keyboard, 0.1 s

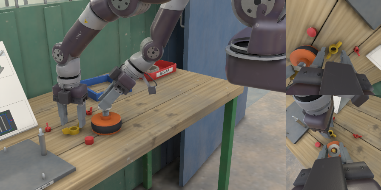R -129 418 962, -68 73 -7, -10 0 99, 39. L -226 473 938, -1 100 0, -96 -1 27, 51. Base. Camera 1312, -1 38 92, 100 1 0

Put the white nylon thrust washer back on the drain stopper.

R> f6 x10 L> f7
